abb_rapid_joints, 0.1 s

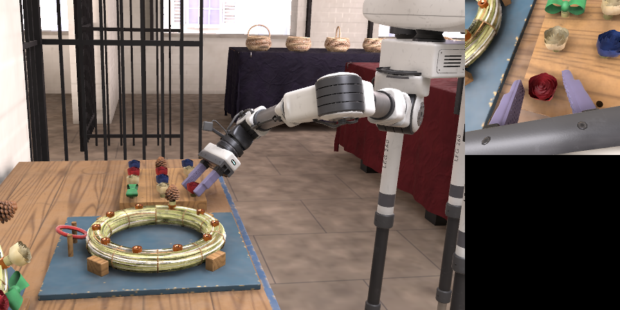R joints -36 104 105 129 138 84 -112, 745 -132 50, 76 11 -64, 16 -99 1, 52. Torso joints 579. Base. Camera 1174 1117 482, -38 -89 -26, -92 39 2
MoveAbsJ [-36.4,103.6,104.8,129.0,137.8,84.0,-111.8], vmax, fine, tool0;
g_MoveTo 52.4;
Set_torso [579.0];
Set_base [0.0,0.0,0.0];

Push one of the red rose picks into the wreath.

MoveAbsJ [-36.5,103.4,105.2,128.9,138.3,83.7,-111.8], vmax, fine, tool0;
Set_base [0.1,-0.1,0.0];
